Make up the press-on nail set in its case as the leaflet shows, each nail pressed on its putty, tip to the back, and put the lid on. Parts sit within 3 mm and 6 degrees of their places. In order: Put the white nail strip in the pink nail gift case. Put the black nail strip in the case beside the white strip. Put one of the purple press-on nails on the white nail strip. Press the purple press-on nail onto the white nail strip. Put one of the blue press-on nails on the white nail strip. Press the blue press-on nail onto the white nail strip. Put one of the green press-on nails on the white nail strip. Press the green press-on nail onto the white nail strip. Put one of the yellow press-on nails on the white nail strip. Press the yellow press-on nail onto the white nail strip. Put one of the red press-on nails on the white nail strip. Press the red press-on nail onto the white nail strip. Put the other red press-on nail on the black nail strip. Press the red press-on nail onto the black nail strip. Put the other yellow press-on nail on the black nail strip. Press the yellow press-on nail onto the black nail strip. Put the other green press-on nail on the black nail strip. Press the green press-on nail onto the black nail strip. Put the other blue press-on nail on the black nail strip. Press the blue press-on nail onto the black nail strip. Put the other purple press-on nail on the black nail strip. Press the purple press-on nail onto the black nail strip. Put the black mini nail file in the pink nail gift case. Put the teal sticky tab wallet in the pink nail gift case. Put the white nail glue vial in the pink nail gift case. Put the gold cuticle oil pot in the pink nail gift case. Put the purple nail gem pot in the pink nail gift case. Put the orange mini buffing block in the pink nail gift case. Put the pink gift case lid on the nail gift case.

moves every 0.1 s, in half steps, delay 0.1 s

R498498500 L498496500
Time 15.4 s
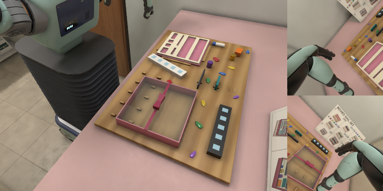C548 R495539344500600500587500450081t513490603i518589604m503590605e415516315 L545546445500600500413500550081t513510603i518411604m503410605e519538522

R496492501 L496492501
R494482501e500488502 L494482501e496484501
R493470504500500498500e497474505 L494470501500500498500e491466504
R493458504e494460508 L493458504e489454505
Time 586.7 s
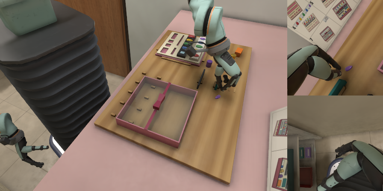C548 R398679326588547499457580458081t513490603i518589604m503590605e342575356 L562604351500600500423500564000t511468604i514453606m505463562e529534434

hold
Lt501500500
Li499500500
Lt501504501i499494501
Lt500517503i498481502
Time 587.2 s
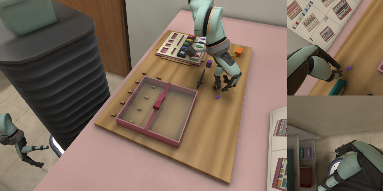C548 R398679326588547499457580458081t513490603i518589604m503590605e342575356 L562605351500600500423500564000t513470604i513451606m505463562e529534434

Lt500530502i499467500
Lt500535498i499466497
L500496500500502500500t501526496i501477496
hold
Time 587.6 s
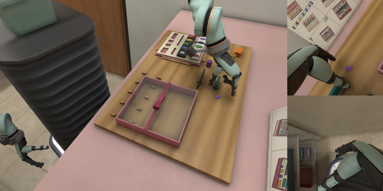C548 R398679326588547499457580458081t513490603i518589604m503590605e342575356 L562605351500600500423500564053t513504605i512414605m505463562e529534434

Lt500507498
hold
hold
L500498500497506503500t500492501i500503501
L502500500493512506500t500489498i499508501
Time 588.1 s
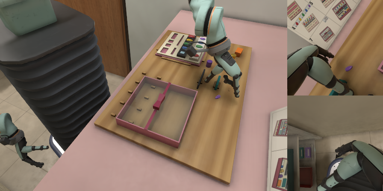C548 R398679326588547499457580458081t513490603i518589604m503590605e342575356 L562605351500600500424500565061t513511603i513411604m505463562e529534434

L502502500492518508500t500486493i500511496
L502502501490520510500t500487487i500512490
L504500499491520512500t500489489i500511487
L504500499492518510500t500489493i500510491
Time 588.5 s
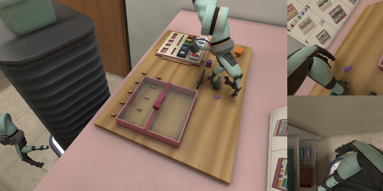C548 R398679326588547499457580458081t513490603i518589604m503590605e342575356 L563606351492600494433499574035t513493595i513427598m505463562e530532435

L502500500494514508500t501491497i501510495
L502500500494510508500t501489499i501509499
L501500498495508505500t501491500i501508500
L500498498497506503500t499501499i500501499
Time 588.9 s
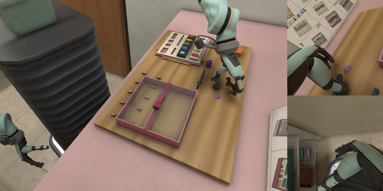C548 R398679326588547499457580458081t513490603i518589604m503590605e342575356 L564606350485598490441499581017t514481591i514439592m505463562e530532434

Lt499506500i500502500
Lt500502500i500504500
hold
Lt501496500
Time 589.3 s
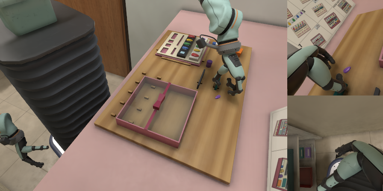C548 R398679326588547499457580458081t513490603i518589604m503590605e342575356 L564607350484598489443500582017t513482591i514443592m505463562e530532434

Lt501495500i500501500
Lt500497499i500503499
Lt500495498i501506497m500500497
L498498500t500499500i500501500m500501500
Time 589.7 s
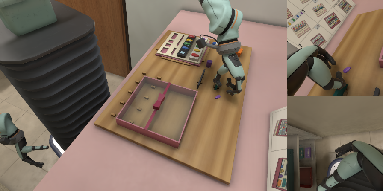C548 R398679326588547499457580458081t513490603i518589604m503590605e342575356 L564607350484598489443500582010t514478590i515446591m505463562e530532434

Li499498501m500500501
hold
hold
L493504497502500500500i500499500
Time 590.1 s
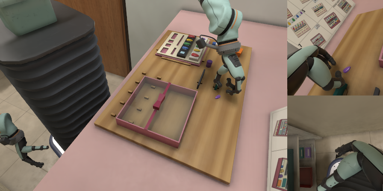C548 R398679326588547499457580458081t513490603i518589604m503590605e342575356 L564607350484598489443500582010t514477590i514445592m505463562e530532434

L486512493
L486516491502498501500
L488518494
L491516498
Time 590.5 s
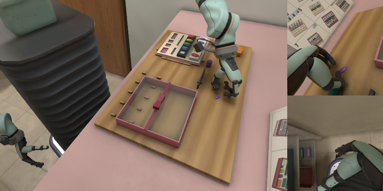C548 R398679326588547499457580458081t513490603i518589604m503590605e342575356 L562610349484598491442498581010t514477590i515445592m505463563e529534432

L494514499
L496510499
L498506500
hold
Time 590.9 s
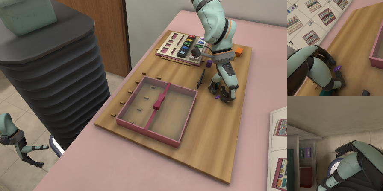C548 R398679326588547499457580458081t513490603i518589604m503590605e342575356 L561614348483598491442498581010t514477590i515445591m505463563e529536431

hold
hold
Lt500495500i500504500
hold
Li500504500
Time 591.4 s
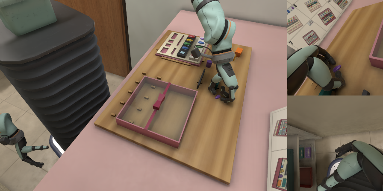C548 R398679326588547499457580458081t513490603i518589604m503590605e342575356 L561614348484598491442498581006t514474590i515447591m505463563e529536431

Li500504500
L498500500i500504501
Li500504501
Lt500498501i500504501
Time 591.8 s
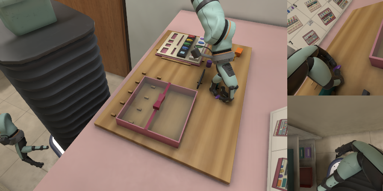C548 R398679326588547499457580458081t513490603i518589604m503590605e342575356 L561614348484598490442498581002t514472590i515452592m505463563e528536431

Lt500497500i500505500
L499502502t500500499i500501499
Lt501497498i501503498m500500498
Lt501495497i501505497m500500497
hold
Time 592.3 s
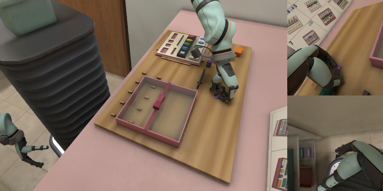C548 R398679326588547499457580458081t513490603i518589604m503590605e342575356 L561614348484598490442498581002t515472590i516452591m505463562e528536431

Lt501494498i501506498m500500497
hold
Li501506497m500500497
hold
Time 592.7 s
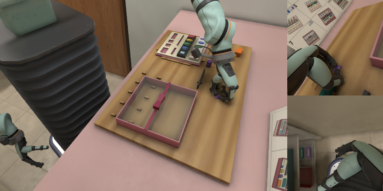C548 R398679326588547499457580458081t513490603i518589604m503590605e342575356 L561614348484598490442498581001t515472590i516452592m505463558e528536431

hold
Lm500500498
hold
hold
L496500501500496500500m500500498e504494499
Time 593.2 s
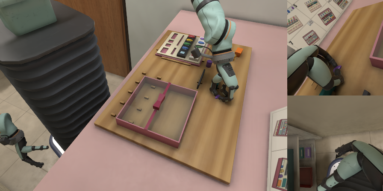C548 R398679326588547499457580458081t513490603i518589604m503590605e342575356 L561614348484598490442498581001t515472590i516452591m505463555e529536431

L496498501500490500500
L496498499500486500500
L494498499500482500500
L491498498500480500500
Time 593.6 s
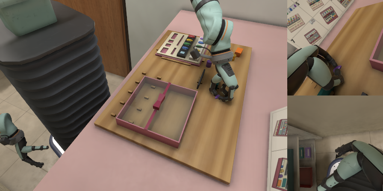C548 R398679326588547499457580458081t513490603i518589604m503590605e342575357 L560614348485598489434498575001t515472590i515452591m505463553e529536431

L491498498500478500500
L491498498500478500500
L489498498500478500500
L488498501500478500500
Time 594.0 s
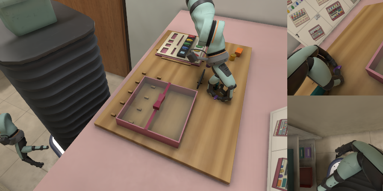C548 R398679326588547499457580458081t513490603i518589604m503590605e342575357 L559614348486598487424498565001t515472590i515452591m505463553e527539433

L486498501500480498500
L484498502500484498500
L482498504500486500500
L481500505500490500500t500494497m500499499
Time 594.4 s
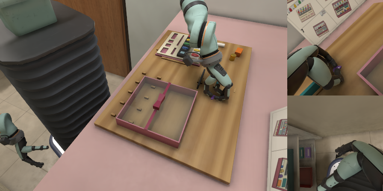C548 R398679326588547499457580458081t513490603i518589604m503590605e342575357 L556613348489598485415498553000t515471590i516454590m505463553e526542434

L479500505500492500500
L479500507
L479500509
L483500508
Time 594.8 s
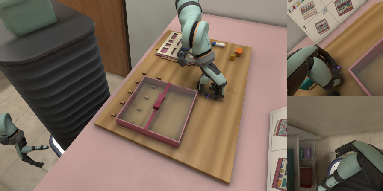C548 R398679326588547499457580458081t513490603i518589604m503590605e342575357 L553613349489598484413498549000t515471590i516453591m505462553e525544437

L489500505
L492500502
hold
hold
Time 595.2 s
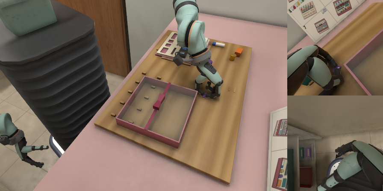C548 R398679326588547499457580458081t513490603i518589604m503590605e342575357 L551613350489598484413498549000t515471590i516453591m505462552e524544437

L494500501
L491500504
L485500506500502500500
L481500506500504500500
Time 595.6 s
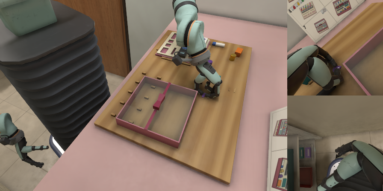C548 R398679326588547499457580458081t513490603i518589604m503590605e342575357 L550613350489598484413498549000t514471590i516453591m505462552e524545438

L481500508500504500500
L479500509
L477500507500502500500
L477500507500504500500e502496508
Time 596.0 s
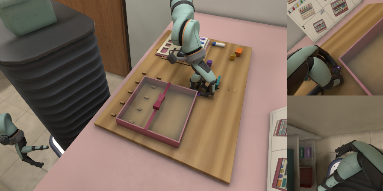C548 R398679326588547499457580458081t513490603i518589604m503590605e342575357 L545613352489598484414499551000t514471590i516453591m505462552e523545441

L478500509e502496508
L478500509
L478500509502500501500
L478500509
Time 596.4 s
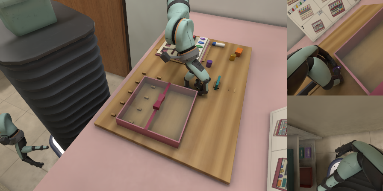C548 R398679326588547499457580458081t513490603i518589604m503590605e342575357 L541613353489598485415498552000t514471590i516453591m505462552e523545443

L478500509500498500500
L479500509500496500500
L479500509500496500500
L480500511500494500500
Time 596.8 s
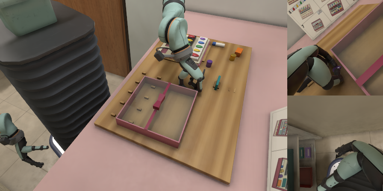C548 R398679326588547499457580458081t513490603i518589604m503590605e342575357 L537613355489598484414498550000t514471590i516453591m505462552e522546445

L482500512500490500500
L485500514500486500500
L485500514500484502500
L487500513502484501500
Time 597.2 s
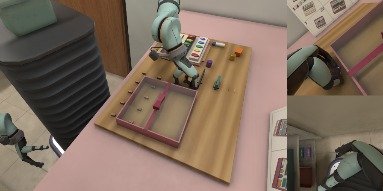C548 R398679326588547499457580458081t513490603i518589604m503590605e342575357 L534613357491598483410499543000t515471590i516453591m505462552e520549447

L487500513502484500500t501494497i501505499
L487500513500484500500
L486500511500482500500
L486500511500482500500
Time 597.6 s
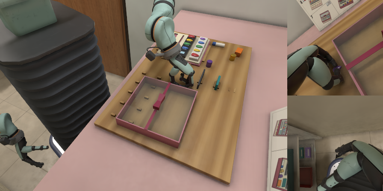C548 R398679326588547499457580458081t513490603i518589604m503590605e342575357 L531613360492598482405498531000t515470590i516453591m505462552e517552448

L486500511500482500500
L488500511502482500500
L488500511502482500500e489514496
L488500511500480500500e487514497
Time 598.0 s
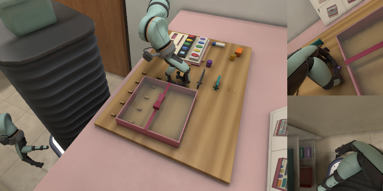C548 R398679326588547499457580458081t513490603i518589604m503590605e342575357 L529613363495598482401498516000t515470590i516453592m505462552e515556448

L488500511500480500500e485518497
L491500512502480500500
L493500512502480500500
L494500512500478500500
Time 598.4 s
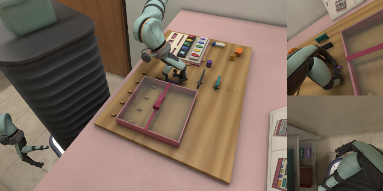C548 R398679326588547499457580458081t513490603i518589604m503590605e342575357 L527613365498598481400498502000t515470590i516453592m505462552e511560447

L499500513500478500500
L499500515502480500500
L499500513500480500500
L499500513500478500500
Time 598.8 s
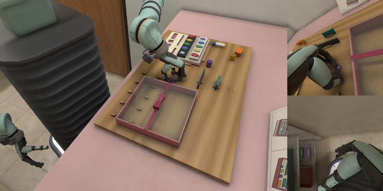C548 R398679326588547499457580458081t513490603i518589604m503590605e342575357 L527613367501598481401498486000t515471590i516454592m505462552e507564447

L501500512502480500500
L501500512502480500500
L499500513500480500500e462530494
L501500514500480500500e451536493
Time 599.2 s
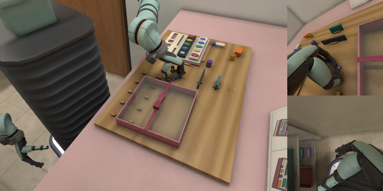C548 R398679326588547499457580458081t513490603i518589604m503590605e342575357 L527613370504598481405498469000t515471590i516454592m505462552e501569446

L501500514502478500500e448536489
L499500513502478500500e447532485
L499500513500480500500e447530484
L501500512500480500500e448528481
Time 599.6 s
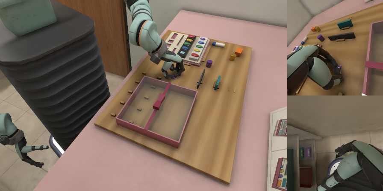C548 R398679326588547499457580458081t513490603i518589604m503590605e342575357 L528613373507598482410498456000t515471590i516454592m505462552e490576443

L501500512501478498500e449526477
L501500512501478498500e451522476
L501500512500480500500e458516479
L500500510500484500500e467512481
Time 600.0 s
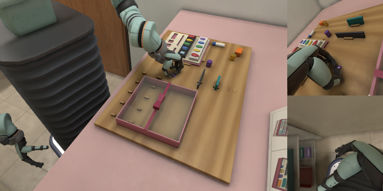C548 R398679326588547499457580458081t513490603i518589604m503590605e342575357 L528613375510598483419498442000t515471590i516454592m505462552e480581438

L500500508502486500500e473508482
L499500506502490500500e478506485
L501500504
L500500502500498500500
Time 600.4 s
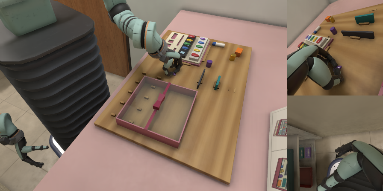C548 R398679326588547499457580458081t513490603i518589604m503590605e342575357 L528613377511598485424498435000t515471590i516454592m505462552e475582435

hold
hold
Lt500497499i500502499
Lt500499500i500501500
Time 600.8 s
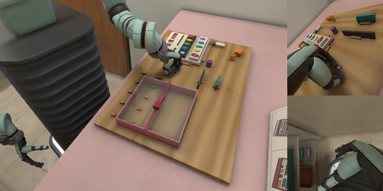C548 R398679326588547499457580458081t513490603i518589604m503590605e342575357 L528613377511598485425498434000t515471590i516454592m505462552e475582435

Lt500501500i500499500
Lt500502500i500498500
Lt500503500i500497500
Lt500503500i500497500
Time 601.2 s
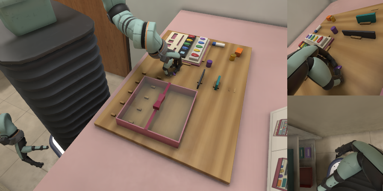C548 R398679326588547499457580458081t513490603i518589604m503590605e342575357 L528614377511598485425498434002t515472590i516452591m505462552e475582435

Lt500508501i499491500m500501504
Lt499507501i498490500m500502506
Lt499505500i498491500m500501507
Li499496500m500500505
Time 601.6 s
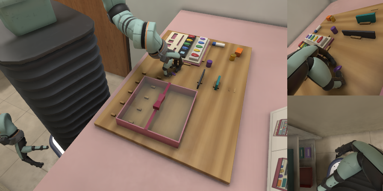C548 R398679326588547499457580458081t513490603i518589604m503590605e342575357 L528613377511598485425498434012t515479590i515443591m505464557e475582435

Lt500499500i499500500m500500504
Li500502500
Lt500497499i500504499m500500499
Li500503499m500500497
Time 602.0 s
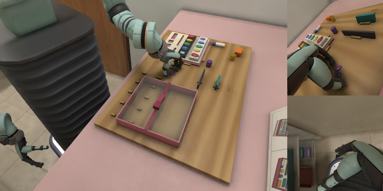C548 R398679326588547499457580458081t513490603i518589604m503590605e342575357 L528614377511598485425498434012t514478590i514443591m505464561e475582435

L500496500
L500492500t500498500i500502500m500500497
L500484502t500501501i500499501m500500503
L499476504t500499500i500502500m500500503
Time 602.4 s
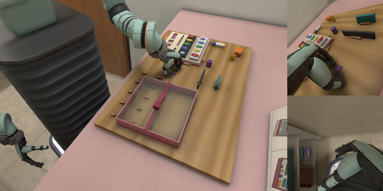C548 R398679326588547499457580458081t513490603i518589604m503590605e342575357 L528613377511598485425498434009t514476590i515446590m505464558e474582435

L494472508t500501501i500499501m500500504
L487472513
L487480513
L494490508
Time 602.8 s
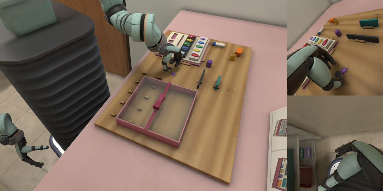C548 R398679326588547499457580458081t513490603i518589604m503590605e342575357 L526607379511598485425498434010t514477590i515445591m505464562e471583435

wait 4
L500498500
hold
L502498500
hold
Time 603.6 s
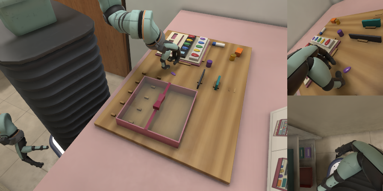C548 R398679326588547499457580458081t513490603i518589604m503590605e342575357 L526607380511598485425498434010t514477591i515445592m505464563e471583435

hold
hold
L500492500500514500500
L500486500500528500500
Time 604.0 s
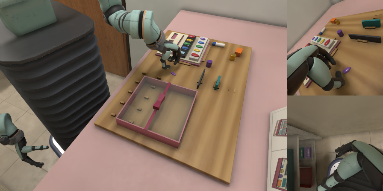C548 R398679326588547499457580458081t513490603i518589604m503590605e342575357 L526606380510598484422498437010t514477591i515445592m505464563e472583436

L502488500500542500500e551482562
L504492499500552500500e569468578
L506496499500560500500e577454583
L505498497498562500500
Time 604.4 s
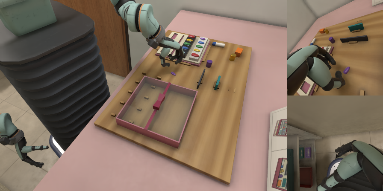C548 R398679326588547499457580458081t513490603i518589604m503590605e342575357 L527605379504598482403499476010t514477591i515444592m505464563e485576451

L503498497498564500500
L503496497500564502500
L503496497500564502500e566424556
L503496497498564500500
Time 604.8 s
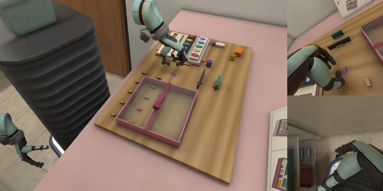C548 R398679326588547499457580458081t513490603i518589604m503590605e342575357 L527605378496598483402499517010t514477591i515444592m505464563e500562465

L505496497499564502500
L505496497499564502500
L505496495498562500500
L503498495500560500500
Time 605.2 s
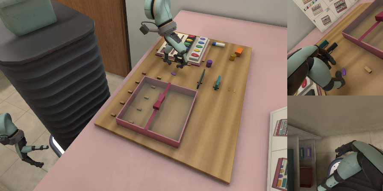C548 R398679326588547499457580458081t513490603i518589604m503590605e342575357 L528605378489598486420499561010t514477591i515444592m505464563e509547471

L501496496500556502500
L503496495499552502500
L503496497499548502500
L503496497499544502500
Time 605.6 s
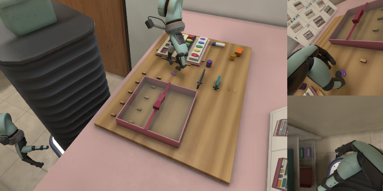C548 R398679326588547499457580458081t513490603i518589604m503590605e342575357 L528605377484598492450499587010t514477591i515444592m505464563e517535470

L503496495500538500500
L501496496500534500500
L501496498500534500500
L501496498500532500500
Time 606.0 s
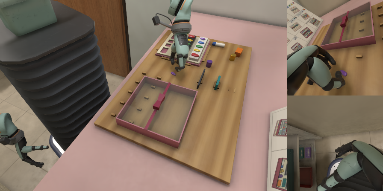C548 R398679326588547499457580458081t513490603i518589604m503590605e342575357 L528605377482598497476499597010t514477591i515444592m505464563e523528465

L501496496500532500500
L501496496500536502500
L499496496500542502500
L499496496500550500500
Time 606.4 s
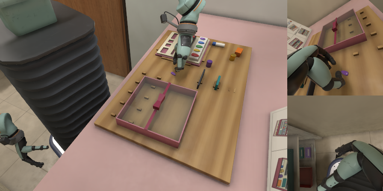C548 R398679326588547499457580458081t513490603i518589604m503590605e342575357 L529605376481598503508499600010t514477591i515444592m505464563e525528461

L499496494500558500500
L501498494500562500500
L501496494500562500500
L501496494500562500500e514510445
